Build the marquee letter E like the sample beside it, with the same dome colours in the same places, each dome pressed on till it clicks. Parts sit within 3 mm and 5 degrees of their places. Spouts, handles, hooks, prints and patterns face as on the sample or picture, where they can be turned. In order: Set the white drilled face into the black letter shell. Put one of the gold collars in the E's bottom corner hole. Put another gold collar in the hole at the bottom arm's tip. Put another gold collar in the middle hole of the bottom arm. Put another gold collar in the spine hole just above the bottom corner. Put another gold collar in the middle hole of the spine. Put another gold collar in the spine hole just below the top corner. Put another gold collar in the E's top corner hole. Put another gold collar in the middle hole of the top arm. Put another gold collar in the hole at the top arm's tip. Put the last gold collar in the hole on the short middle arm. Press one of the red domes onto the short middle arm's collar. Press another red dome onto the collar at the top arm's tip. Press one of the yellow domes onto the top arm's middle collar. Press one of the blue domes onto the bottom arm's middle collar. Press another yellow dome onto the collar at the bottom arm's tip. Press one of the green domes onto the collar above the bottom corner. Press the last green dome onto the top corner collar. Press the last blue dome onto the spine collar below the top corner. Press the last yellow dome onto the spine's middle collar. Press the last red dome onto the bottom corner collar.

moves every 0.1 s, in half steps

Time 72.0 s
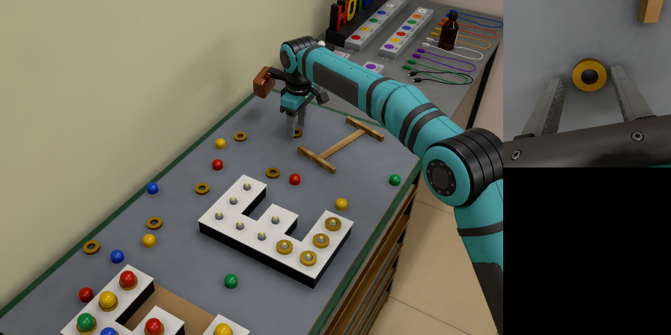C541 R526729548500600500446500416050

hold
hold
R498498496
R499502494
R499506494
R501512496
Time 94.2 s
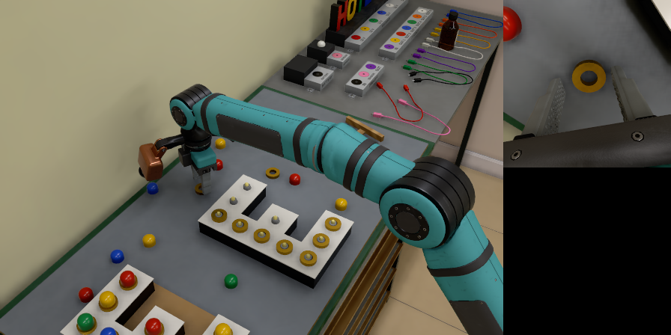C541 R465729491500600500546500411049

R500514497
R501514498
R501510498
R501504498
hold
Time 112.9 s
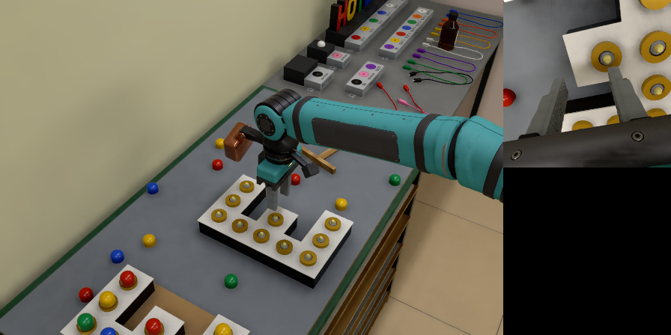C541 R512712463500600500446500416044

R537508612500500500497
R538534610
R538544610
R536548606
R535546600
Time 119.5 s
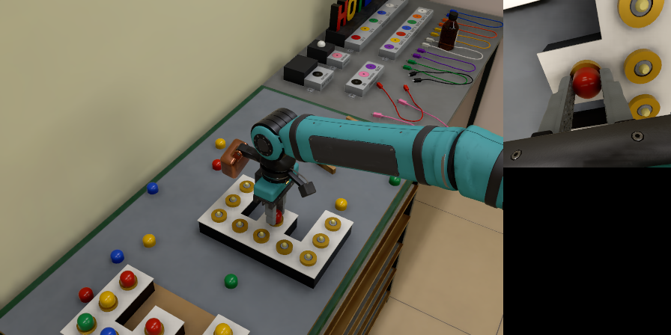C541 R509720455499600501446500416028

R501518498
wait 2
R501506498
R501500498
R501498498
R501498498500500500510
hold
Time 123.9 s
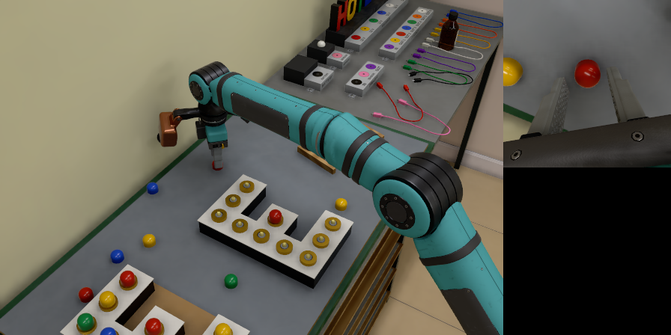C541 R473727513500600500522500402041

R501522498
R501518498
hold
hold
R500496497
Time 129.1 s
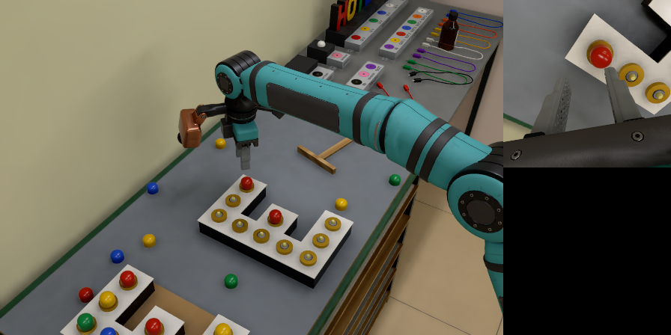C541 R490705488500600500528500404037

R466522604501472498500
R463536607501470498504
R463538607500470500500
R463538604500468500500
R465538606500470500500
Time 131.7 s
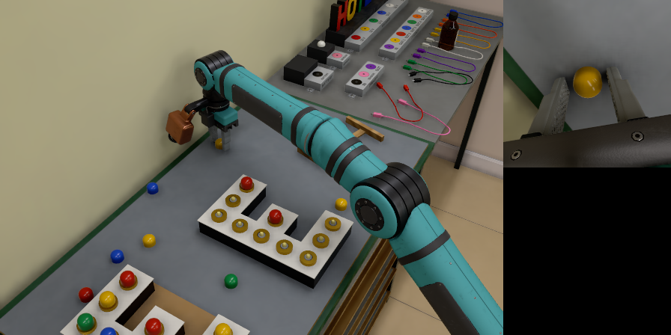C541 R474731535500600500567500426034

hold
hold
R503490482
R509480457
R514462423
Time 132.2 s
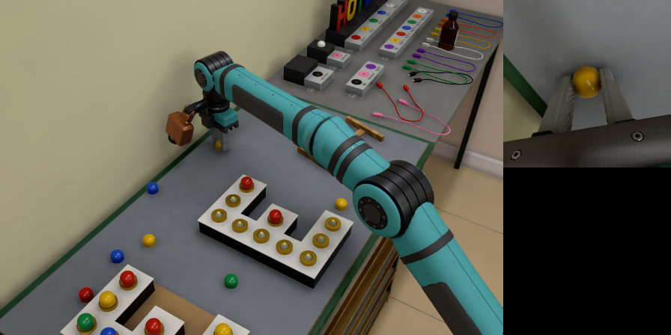C541 R474730531500600500567500426027

R519448397
R521442381
R522442375
R521440374
R521440374
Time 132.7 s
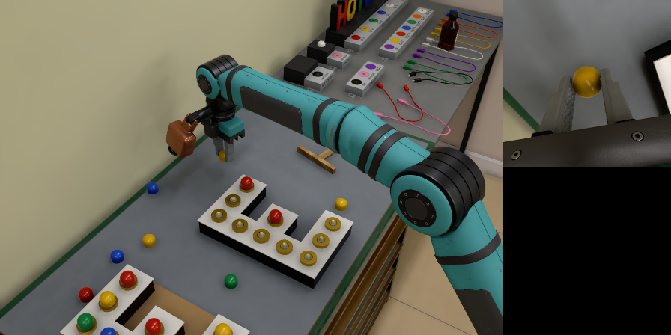C541 R479718505500600501567501426027

R521444374
R520448371
R522464372
R520484371
R519510393
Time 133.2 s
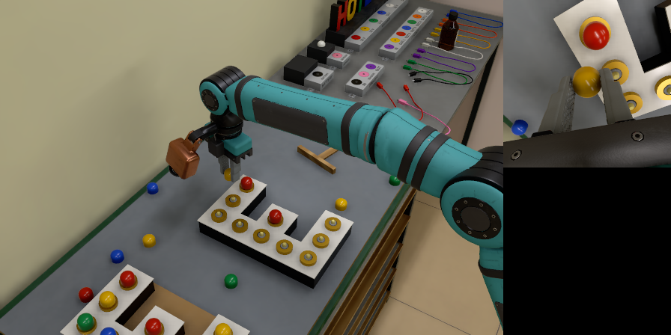C541 R484710477500600501567501426027

R512532427
R508536466
R501526488
hold
hold
hold
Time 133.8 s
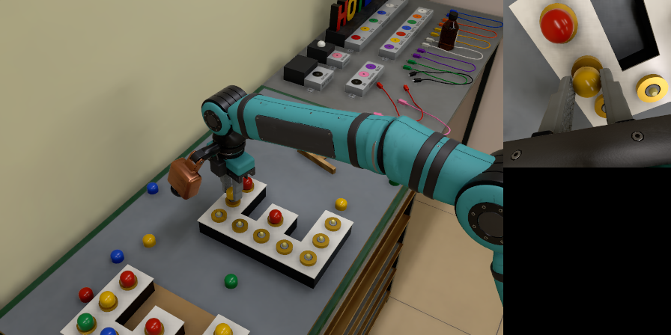C541 R485716470500600500567500426027

hold
hold
hold
R503498500
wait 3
R501504498
R501510498
R501514498
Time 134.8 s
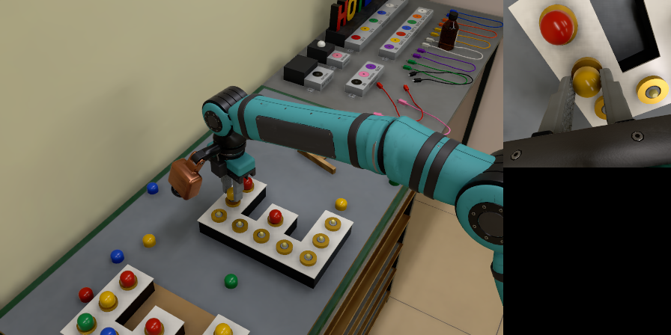C541 R485717470500600500567500426027

R501512498
R501512498
R501512498
R503514500
R501520498
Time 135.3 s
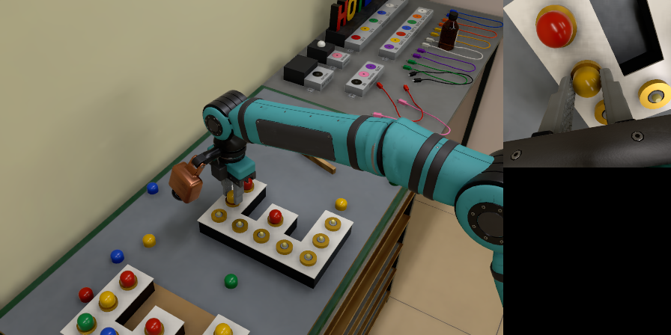C541 R485719470500600500567500426027

R501522498
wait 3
R503506500
R503498500
hold
R501498498500500500510
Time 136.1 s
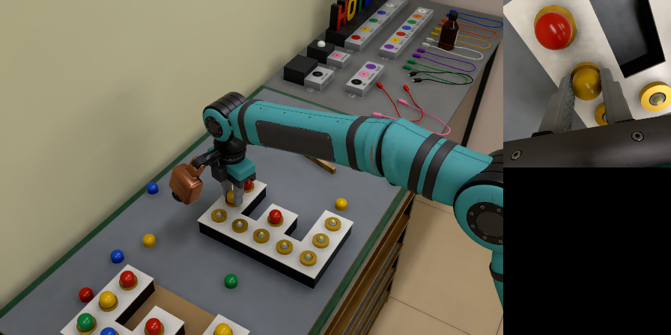C541 R485720470500600500567500426027

hold
hold
hold
R501494498
R501488498
R501482498
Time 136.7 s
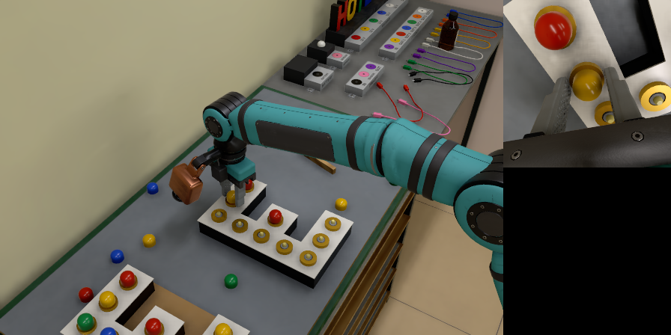C541 R485720470500600500567500426037

R501476498
R501476498
R501474498
R501474498
R501474498
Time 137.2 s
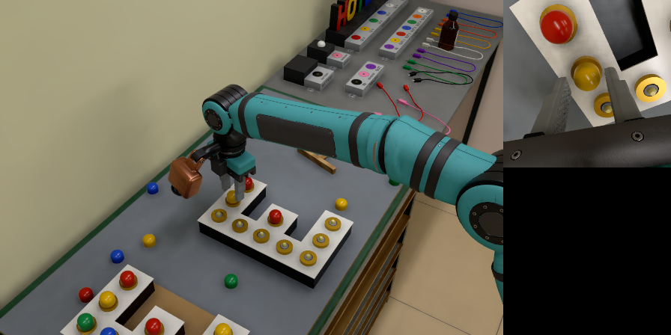C541 R485715470500600500567500426037

R500476500
R502486501
R503496500
hold
R501500498500500500470
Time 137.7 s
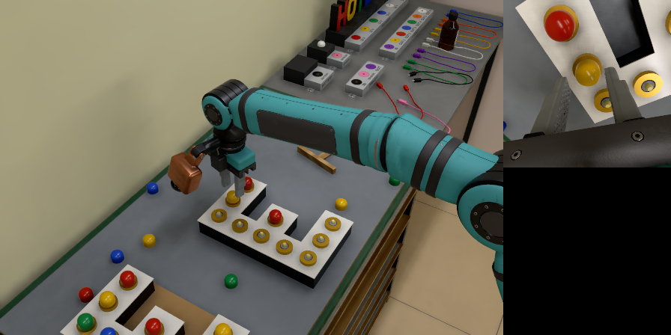C541 R485713470500600500567500426037

hold
hold
hold
R501500498
R501504498
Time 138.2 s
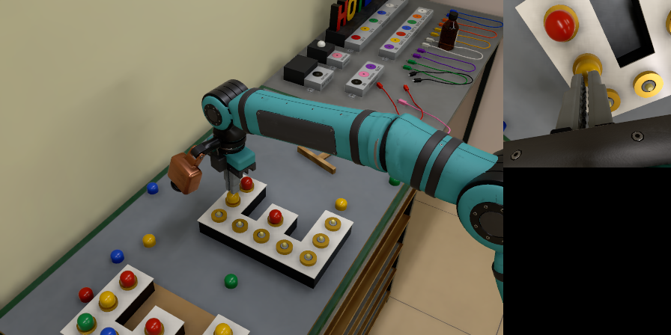C541 R485713470500600500567500426005

R501510498
R501514498
R501516498
R501518498
R501522498
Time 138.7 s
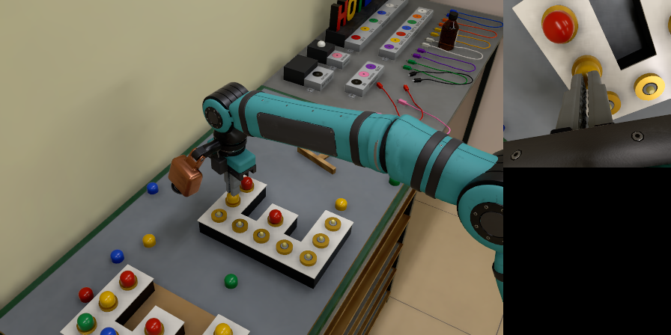C541 R485715470500600500567500426004

R501526498
hold
hold
R501510498
R497494500
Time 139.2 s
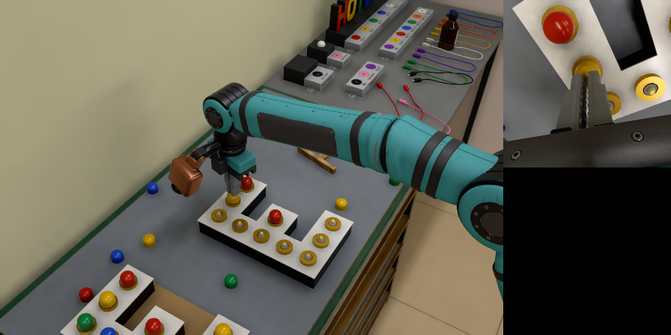C541 R485715470500600500567500426005

R481482506498496499500
R459474515500492500500
R428480527500488500500
R404496536500486500540
R389514543500484500540
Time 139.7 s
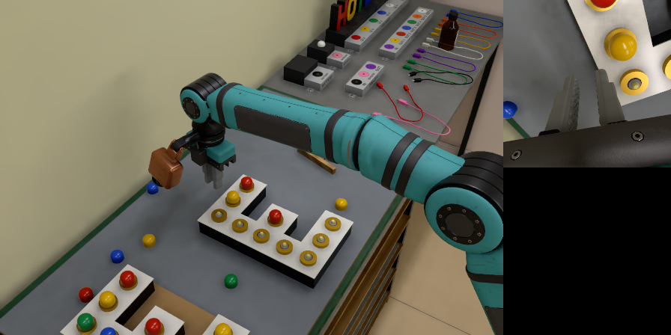C541 R471712475500600500573499431029

R385526545502482501540
R387530546502482501525
R386532543502482501500
R389534543500484500500
R397536539500484500500
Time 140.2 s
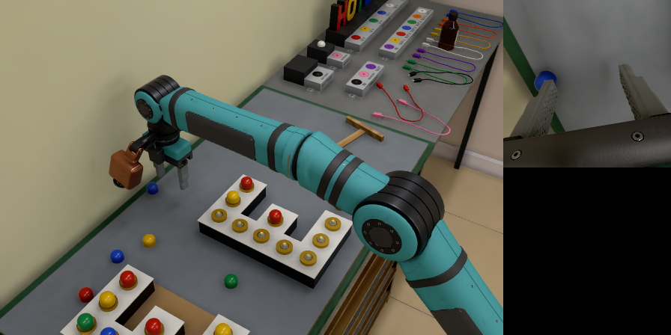C541 R446719485500600500581500441065

R419536532500488500500
R445532521502490501500
R472518511
hold
hold
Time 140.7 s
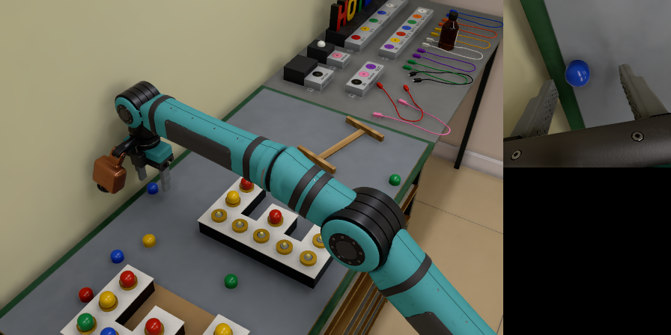C541 R436725489500600500584500446065

hold
R503506500
R501516498
R501524498
R501526498
R503522500
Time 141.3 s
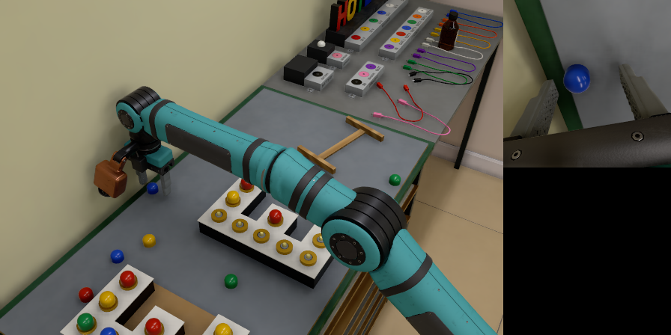C541 R436729489500600500584500446065

R503516500
R501508498
R501502498499500502500
hold
R503496500500500500460
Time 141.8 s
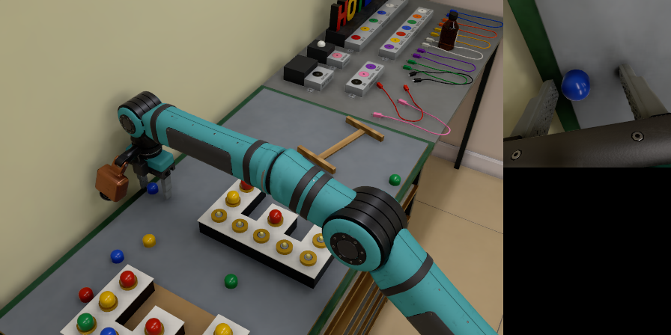C541 R436732489500600500584500446065

R501496498500500500460
R501496498500500500460
hold
hold
hold
R502492497
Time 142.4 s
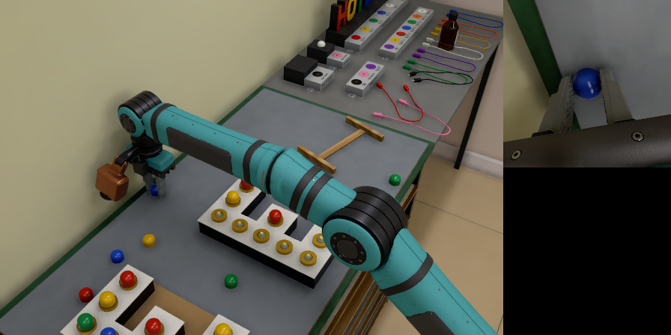C541 R436731489500600500584500446027

R510470493500504500500
R524442488500508500500
R553424472500520500500
R581422458500530500500
R605434445500540500500
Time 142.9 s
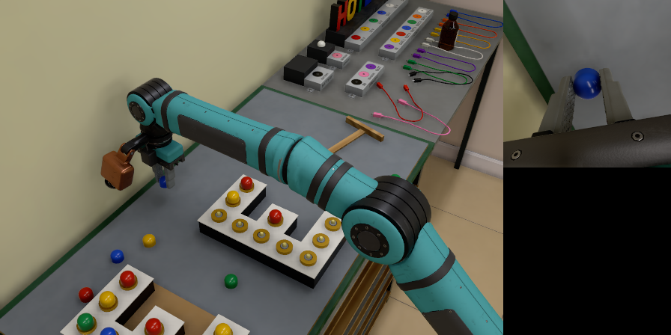C541 R446719484500600500576500435027

R614448440500542500500
R618464438500544500500
R619472436500546500500
R621474437500546500500
R621476437498546499500
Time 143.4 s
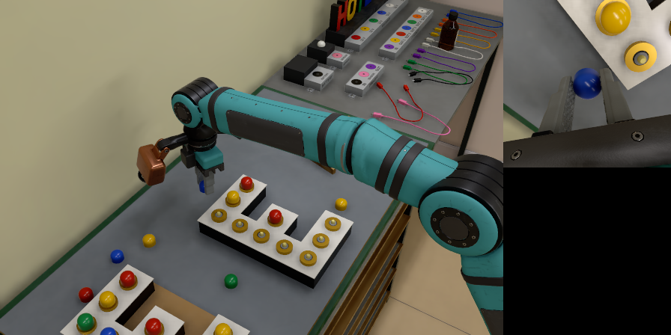C541 R472712471499600500549500413027

R621478437498546499500
R621478437498546499500
R621478437500546500500
R621478437500546500500
R621480437500546500500
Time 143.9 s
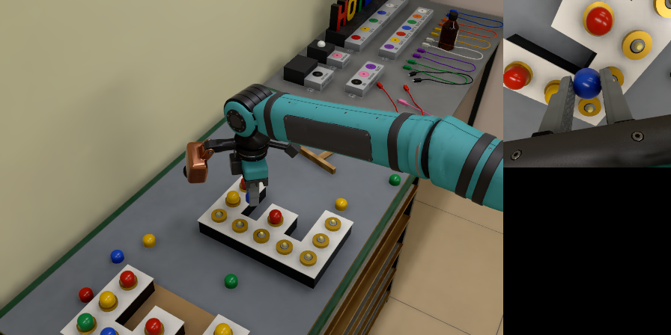C541 R499708457499600500515500401027

R619480436500546500500
R619486436501546498500
R619496436500546497500
R615516438498544499500
R605536445498540499500
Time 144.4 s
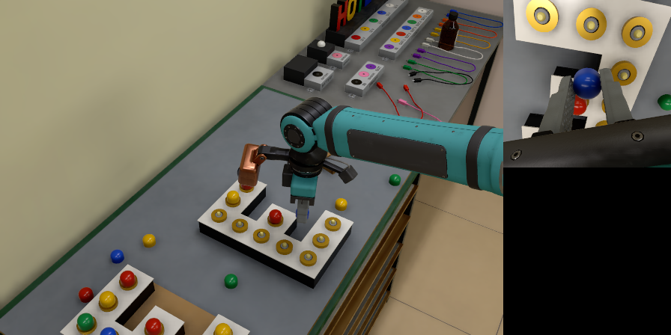C541 R525708443499600500479499402027

R574548460500528500500
R544550478501516498500
R517534490
R505516496
hold
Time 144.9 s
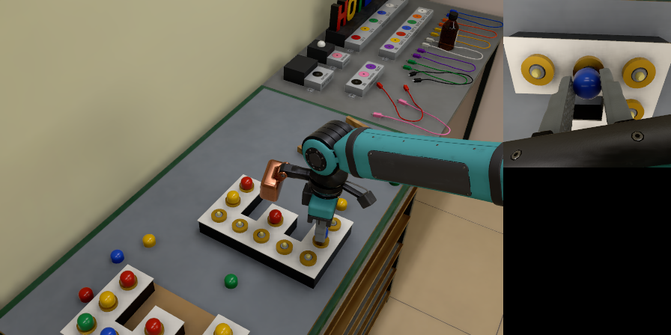C541 R533716439500600500470500405027

hold
R501504498
R502512497
R502516497
R501514498
R501512498
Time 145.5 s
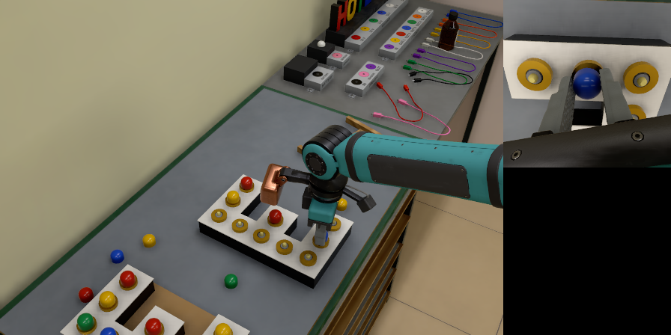C541 R533719439500600500470500405027

R501512498
R501514498
R501520498
R501522498
hold
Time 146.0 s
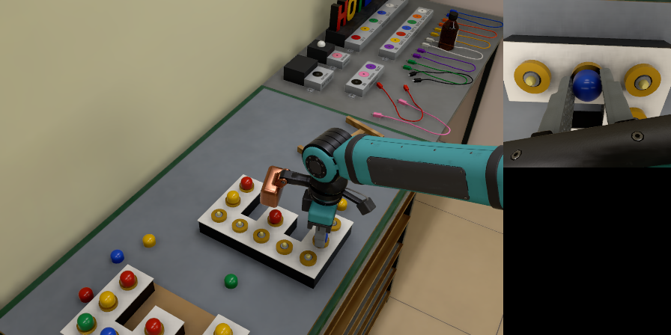C541 R533720439500600500470500405027

hold
R501506498
R500500500
R500498500
R503498500500500500510
hold
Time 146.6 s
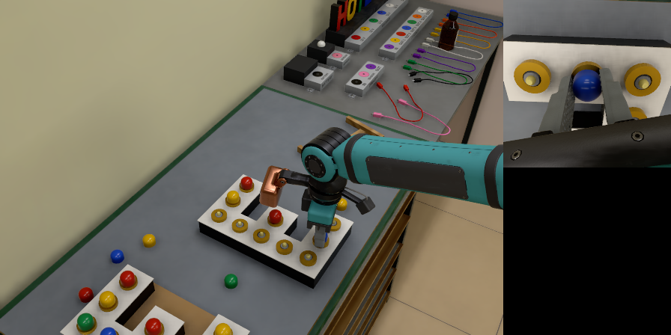C541 R533720439500600500470500405036

hold
R501498498
R501496498
R501490498
R501482498
R501476498
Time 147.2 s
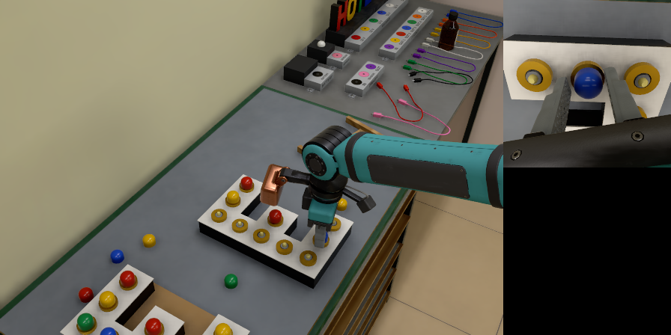C541 R533719439500600500470500405037

R501474498
R500476500
R500476500
R501476498
R501478498
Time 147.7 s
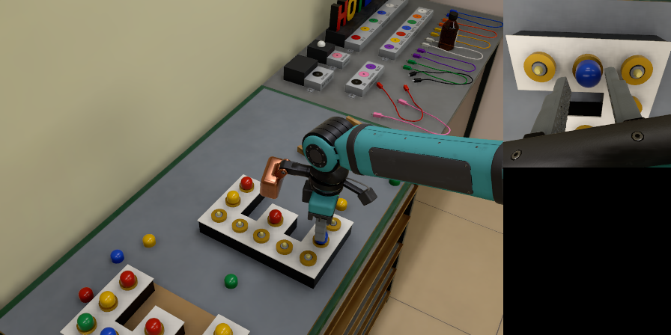C541 R533714439500600500470500405037

hold
R498496499
hold
R498500499500500500470
R501498498
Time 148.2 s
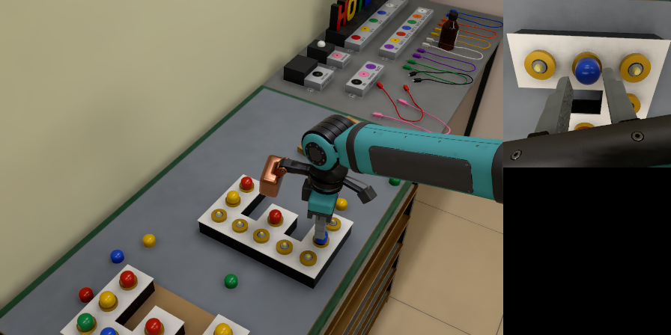C541 R533713439500600500470500405021

hold
hold
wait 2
R501500498
R501506498
R501510498
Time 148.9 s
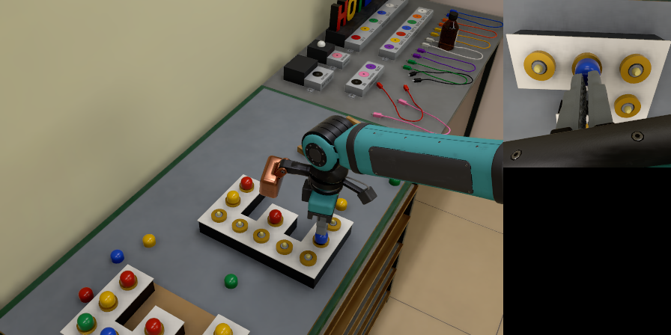C541 R533714439500600500470500405004

R501514498
R501516498
R501520498
R501524498
R501526498
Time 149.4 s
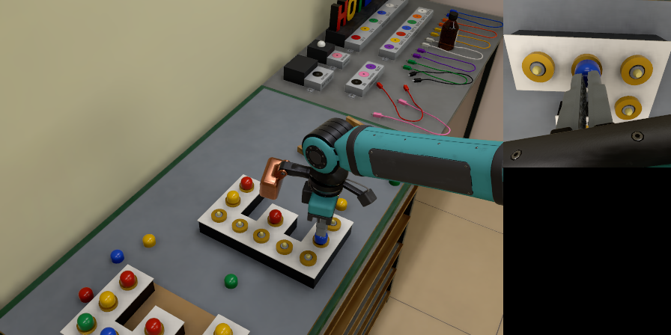C541 R533715439500600500470500405004

R501528498
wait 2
R501512498
R503494502
R511480518500504500500
R520470540500508500500
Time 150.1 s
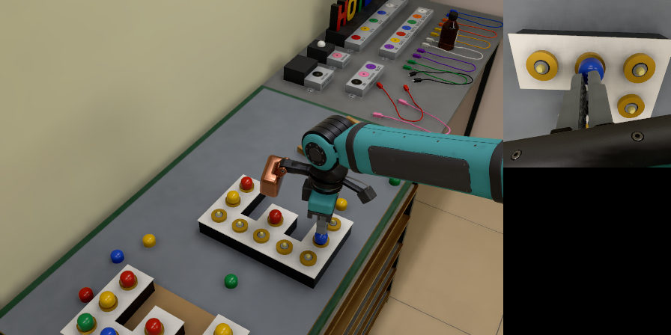C541 R534713441500600500469500405004

R536478569500516500500
R546498593500520500537
R551520610500524500500
R551528612502522501500
R551540607502522501500
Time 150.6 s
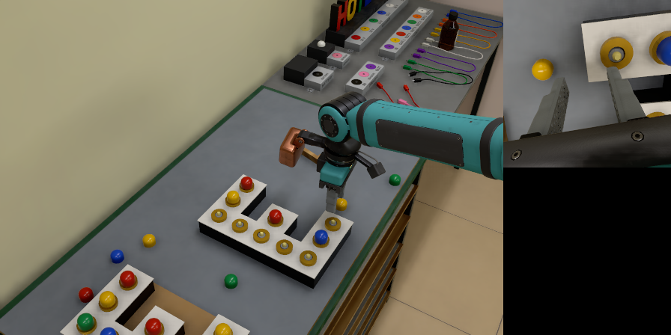C541 R543715463499600499454499411041

R548546597503520500500
R535548573501516498500
R521544545
R509528519
R504512505
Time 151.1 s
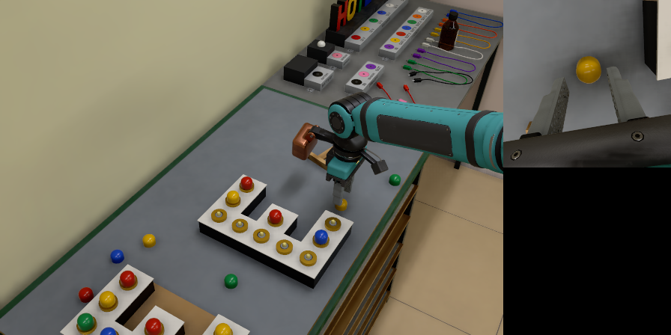C541 R549725476500600499446499416041

hold
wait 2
R500498497500502500500
R500502497
R499510494
R499520494
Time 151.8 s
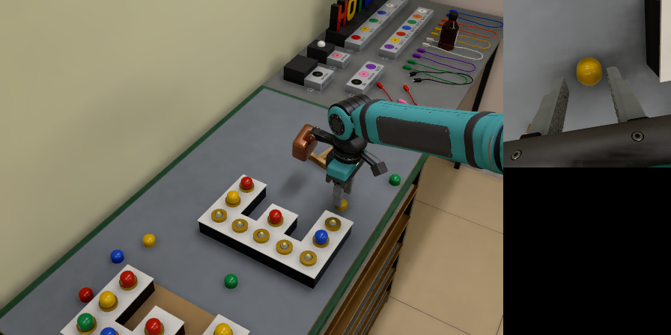C541 R549726476500600499446499416041

R499526494
R500526497
R501520498
R501512498
hold
